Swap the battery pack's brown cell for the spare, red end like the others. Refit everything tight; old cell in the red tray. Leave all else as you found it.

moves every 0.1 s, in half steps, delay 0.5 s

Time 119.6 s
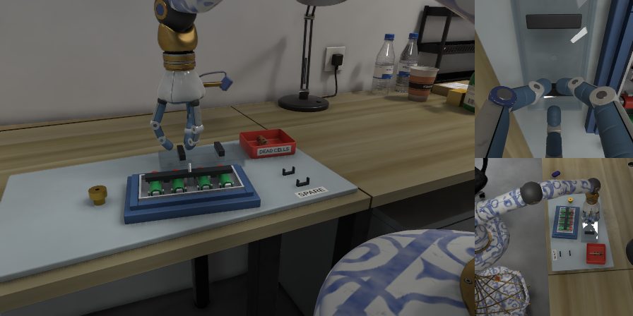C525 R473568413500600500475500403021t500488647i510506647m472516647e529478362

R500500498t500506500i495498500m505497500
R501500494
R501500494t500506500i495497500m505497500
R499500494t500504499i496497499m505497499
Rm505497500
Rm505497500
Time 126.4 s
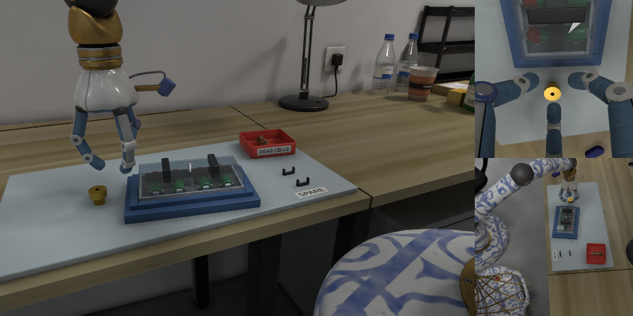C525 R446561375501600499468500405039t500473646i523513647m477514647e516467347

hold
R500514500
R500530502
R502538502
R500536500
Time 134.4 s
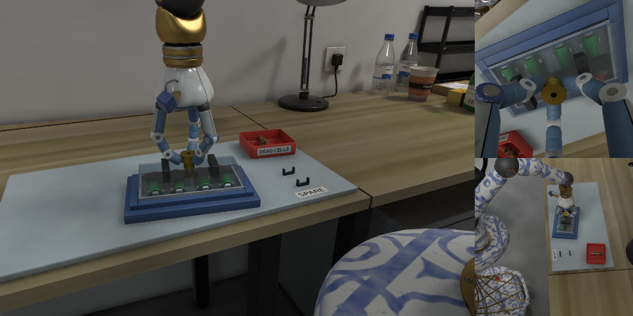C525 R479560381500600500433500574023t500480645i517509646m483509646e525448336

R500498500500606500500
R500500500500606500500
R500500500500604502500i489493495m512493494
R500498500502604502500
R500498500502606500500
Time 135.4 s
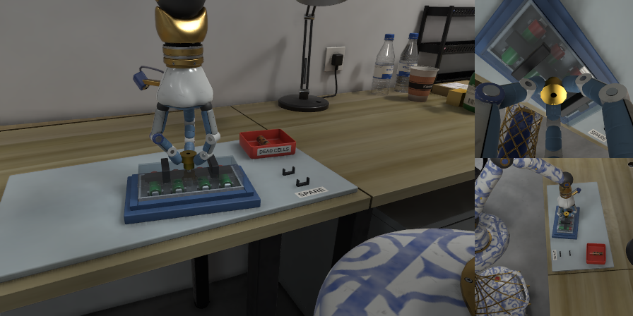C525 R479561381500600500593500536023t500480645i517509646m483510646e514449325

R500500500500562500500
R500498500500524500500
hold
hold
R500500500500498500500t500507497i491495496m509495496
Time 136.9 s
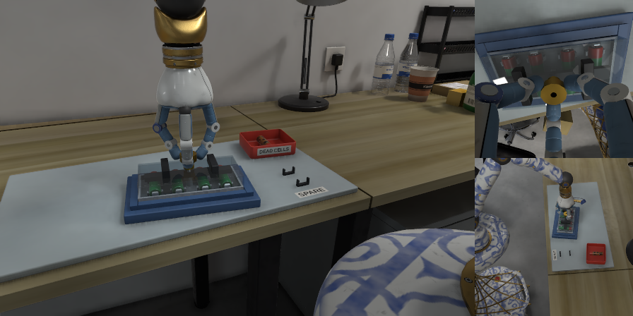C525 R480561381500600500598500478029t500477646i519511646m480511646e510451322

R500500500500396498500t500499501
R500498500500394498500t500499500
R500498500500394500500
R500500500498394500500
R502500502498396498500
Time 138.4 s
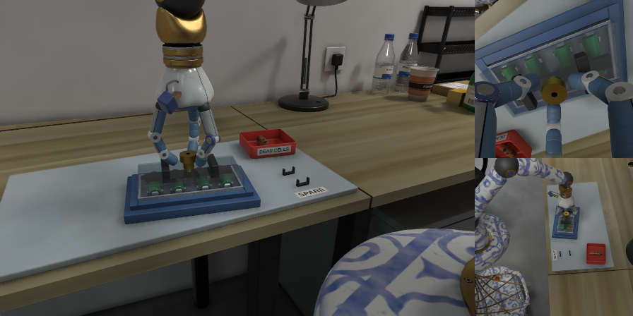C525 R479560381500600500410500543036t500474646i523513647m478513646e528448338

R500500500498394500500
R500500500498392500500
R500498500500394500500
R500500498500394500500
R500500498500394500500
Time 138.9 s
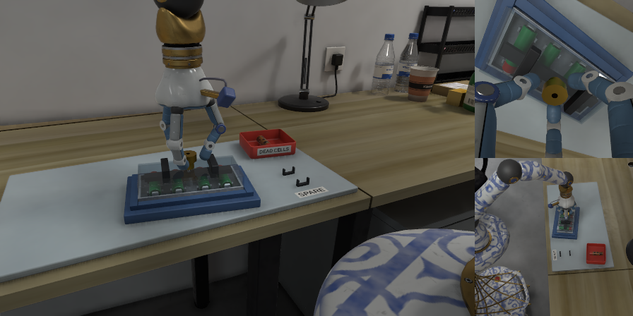C525 R479560381500600500414500450036t500474646i523513647m478513646e533450344

R500500502500396500500
R500500500500396498500
R500500500500400498500
R500500500498436500500
R500500500498476500500
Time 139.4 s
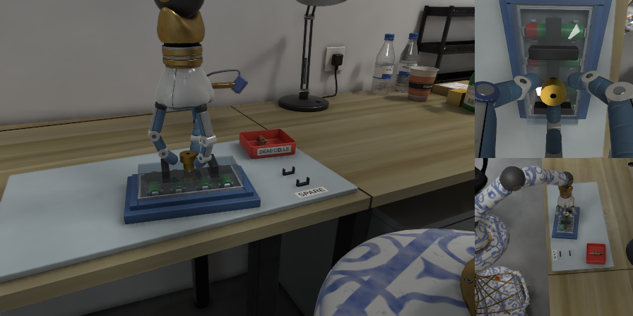C525 R479560381500600500494500400036t500474646i523513647m478513646e539453349

hold
hold
R502500500500502500500t500502500i498499500m502499500
R502500500500506500500t500508500i493496500m507496500
R500500500500520500500t500511500i490494500m510494500
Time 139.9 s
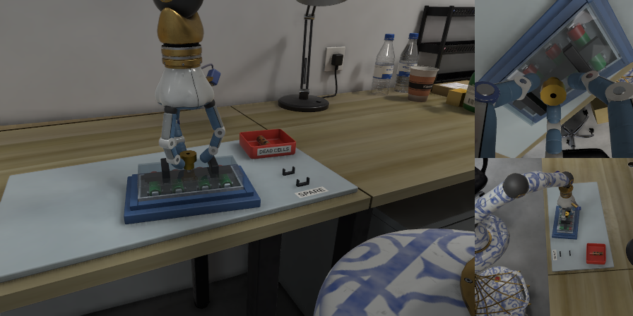C525 R479560381500600500557500418036t500474646i523513647m478513646e543456354

R500498500502536500500t500501499i498499499m502499499
R500498500502566500500t500503498i495497497m506496497
R500500500500592502500t500507495i491495494m510493493
R500500500500604502500t500507497i492496496m509493495
R500498500502606500500t500507497i491496496m509493495e482488482
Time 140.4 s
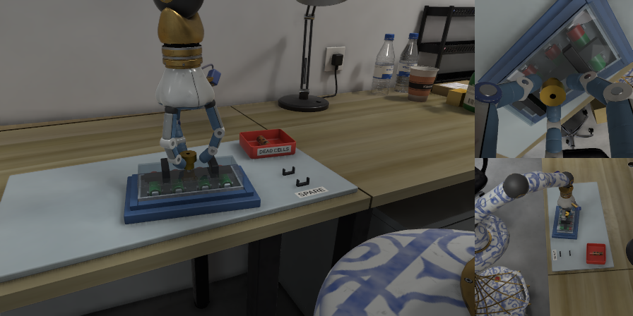C525 R479560381500600500552500415026t500479647i518510647m482511647e542456353

R500498500502606500500t500508497i490495495m510492494
R500498500500606500500m511492494
R500496500500606500500i489494495
R500498500500606502500
R500498500502606502500
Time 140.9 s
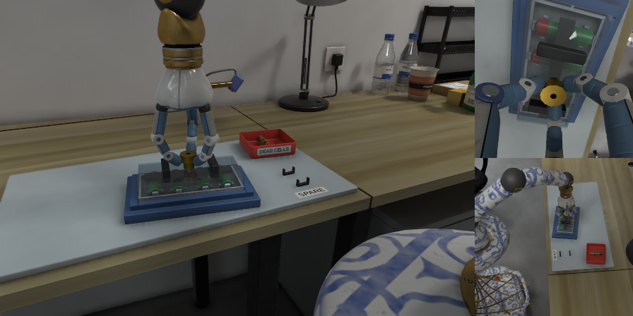C525 R479561381500600500476500403024t500480645i517509645m483511646e538452349

R500496500500606500500
R500498500500606500500
R500498502500606500500
R502498500502604502500
R502498500502606502500t500509496i490495495m510491494
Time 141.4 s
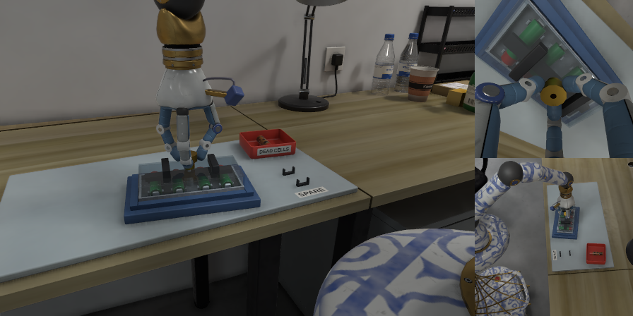C525 R479561381500600500406500466024t500480646i517509645m483510646e533450343

R502498500500606500500
R500498500500606500500
R500498500500606500500
R500498500500606502500
R500498500500606502500
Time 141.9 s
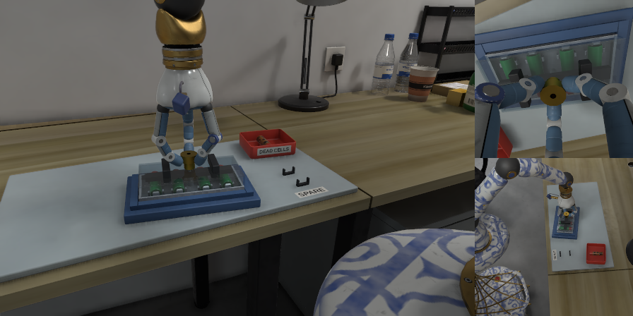C525 R479561381500600500419499558024t500480646i517509645m483510646e527448337

R500498498500606500500
R500498498500606500500
R500498500502606500500
R502498500502606500500
R500498500500606500500
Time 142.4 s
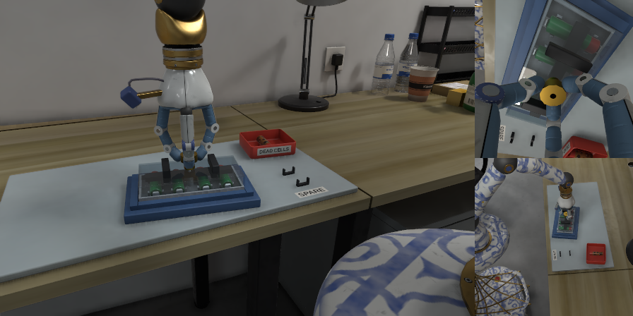C525 R479561381500600500503500600024t500480646i517509645m483510646e521448332

R500498500500606502500
R500498500500604502500
R500498498500604500500
R500498498500606500500
R500498498500606500500
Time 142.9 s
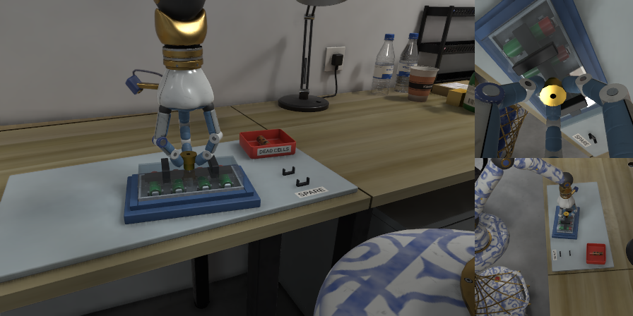C525 R479561381500600500584500554023t500480646i516509645m483510646e515449327

R500498500500598500500
R500498500500562500500
R500498500500524500500
hold
Rt500505498i495497498m507494496
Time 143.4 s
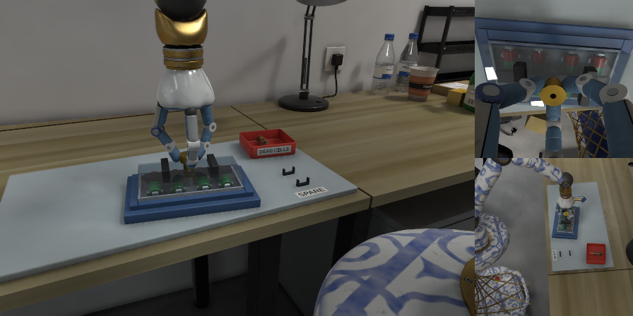C525 R480562381500600500592500461024t500480646i517509645m483510646e509451321

hold
hold
hold
R500496500
hold
hold
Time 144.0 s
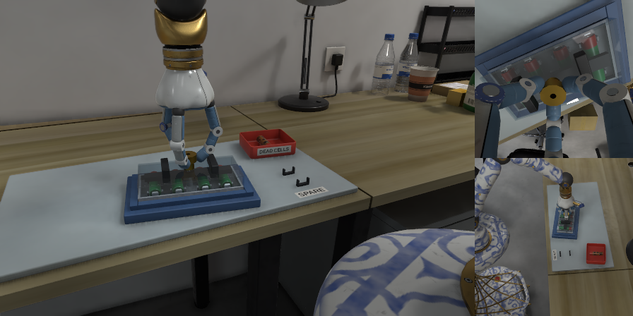C525 R480561381500600500578500437024t500479646i517510646m482510646e507452320

R500498498500498500500t500505498i496497498m505495497
R500498500500494500500t500502499i499499499m502498499
R500496500500482500500t500499500i501500500m499500500
R500496500500464500500i501501500m499501500
R500498500500434500500t500498500i502501500m499501500
R500498500500408500500t500497500i502501500m498501500
R500500500500398500500i502501500m498501500
R500500500500394500500i502501500m498501500
R502500500500394498500t500499500i502501500m498502500
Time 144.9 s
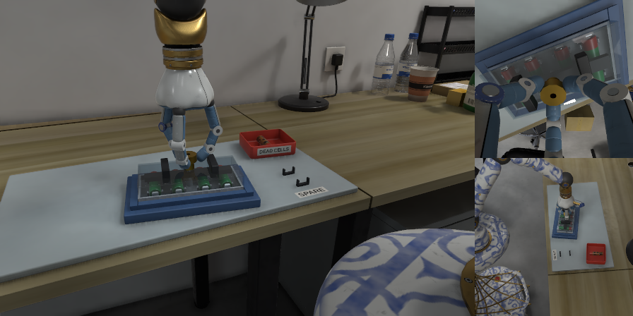C525 R480561381500600500583500444027t500478646i518510646m481510646e508452320

R502498500500394498500t500499500i502501500
R500500500500394500500
R500500500500394500500t500499501i502501501
R502498500500394500500
R500498500500396500500
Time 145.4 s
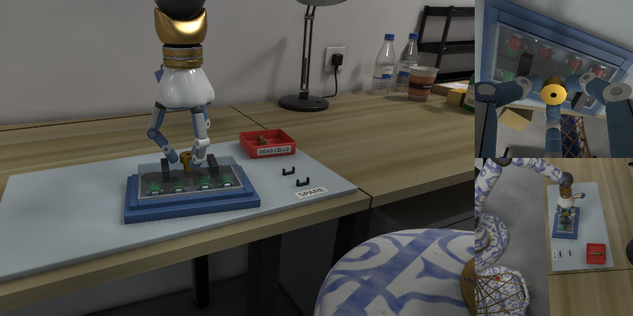C525 R479561381500600500596500526032t500475646i520512646m479511646e513449325

R500500500500396498500
R500500500500394498500
R500500500498394500500
R502500500498394500500
R500500500500396498500
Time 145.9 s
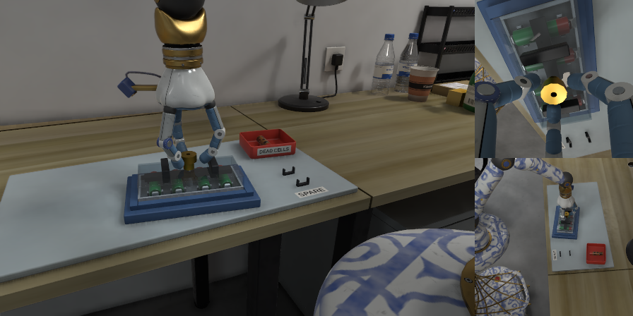C525 R479561381500600500532500595036t500474647i523513647m477513646e520448330

R500500500500394498500
R500500500500394500500
R500500500498394500500
R500500500498394498500
R500500500500394498500
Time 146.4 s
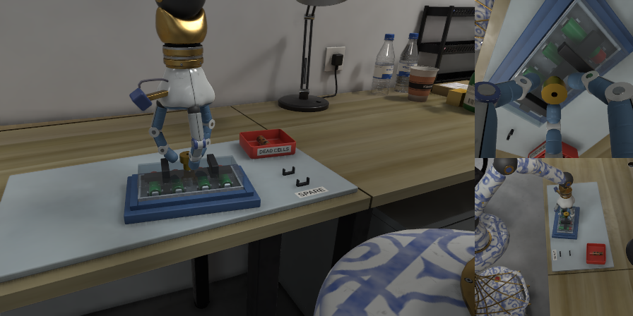C525 R479561381500600500440500580037t500474647i523513647m477513646e525448336

R500498500500394500500e527506525
R502498500500394500500
R502500500500396500500
R500500500498394500500
R500500500498394498500
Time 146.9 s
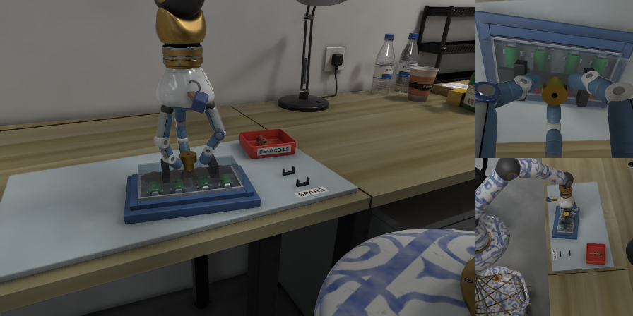C525 R479561381500600500400500495037t500474647i523513647m477513646e531449341

R500500500500394500500
R498500500500396500500
R500500500500394500500
R500502500500394500500
R500500500500400500500
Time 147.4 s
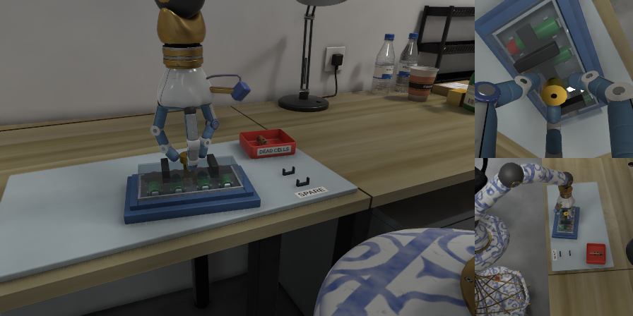C525 R479560381500600500448500415037t500474647i523513647m477513646e537452348

R500500500500436500500
hold
R500500498
hold
hold
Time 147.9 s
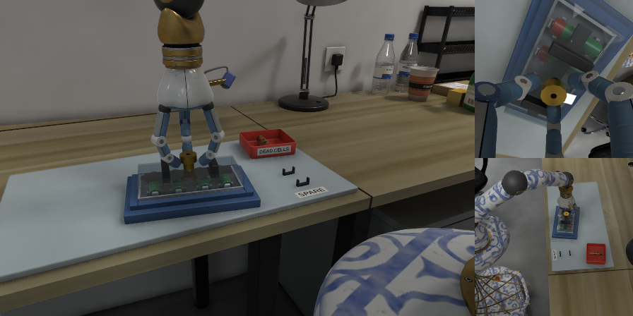C525 R479560381500600500541500409037t500474647i523513647m477513646e543455353

hold
Rt500506500i495497500m504498501
R500498500500504498500t500512500i490494500m509495501
R500498500500518500500i490494500m510494500
R500500500500538500500t500503498i496498498m504498498
R502500500500566500500t500505496i492496495m507495495
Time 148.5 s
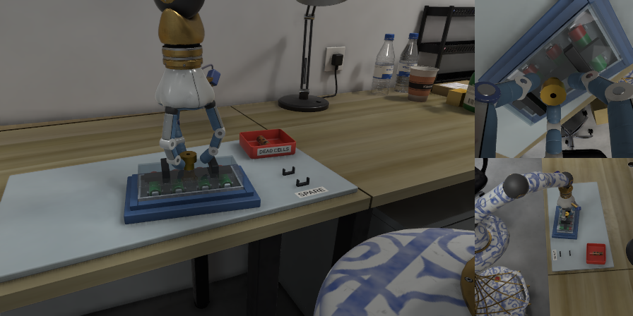C525 R479560381500600500557501418037t500474647i523513647m477513646e543456354

R500502500500590500500t500510494i488493492m512492492
R500500500500604500500t500509496i489494494m511492494
R500498500500606502500t500510496i488494494m511492494
R500498500502606502500
R500498500502606500500
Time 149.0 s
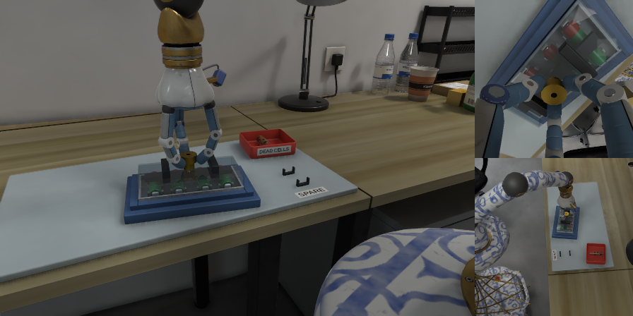C525 R479560381500600500532500405025t500480647i518510647m482511647e541454352

R500498500500606500500
R500498500500606500500
R500498500500606500500
R500498500500606500500
R500498500500606502500
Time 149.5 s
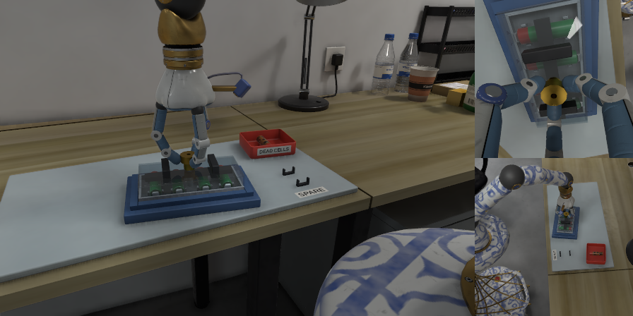C525 R479561381500600500441500420023t500481646i517509646m483510646e536451346

R500498500502606502500
R500498500502606500500
R500498500500606500500
R500498500500606500500
R500498500500606502500m510491494
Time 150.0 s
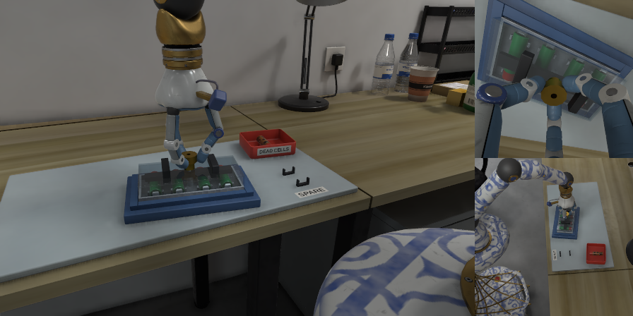C525 R479561381500600499400500504023t500481646i517509646m483510646e530449341

R500498500500606502500
R502498500500606500500
R500498500500606500500
R500498500502606500500
R500498500502606500500
